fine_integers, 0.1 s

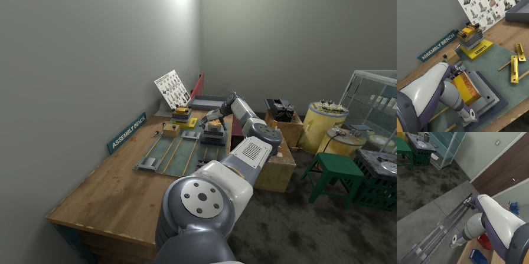R 625 1 275, 0 0 -100, 100 0 0, 96, tips 15 -12 123, 21 106 124, 4 106 125, -13 107 122, -28 104 102. L 243 889 93, 3 17 -98, 88 -48 -6, 96, tips 17 22 118, 21 -109 123, 4 -96 124, -13 -93 122, -28 -110 99. Base. Head 83 31. Camera 61 90 557, 10 85 -52, 99 -12 0
62456,149,27539,-22209,-22218,8,9600,1494,-1204,12306,2111,10565,12424,395,10633,12532,-1255,10668,12163,-2814,10436,10223,24318,88877,9322,-25833,-15305,-1666,9600,1705,2242,11829,2108,-10860,12302,379,-9603,12418,-1266,-9280,12245,-2841,-10980,9857,0,0,0,14496,5490

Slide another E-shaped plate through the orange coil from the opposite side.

62456,104,27535,-22207,-22215,5,9600,1492,-1200,12307,2112,10562,12425,393,10631,12533,-1256,10666,12164,-2815,10434,10224,24332,88836,9418,-25840,-15306,-1673,9600,1705,2142,11830,2108,-10959,12303,379,-10303,12318,-1216,-9931,12195,-2839,-10987,9873,16,-5,-1,14491,5491
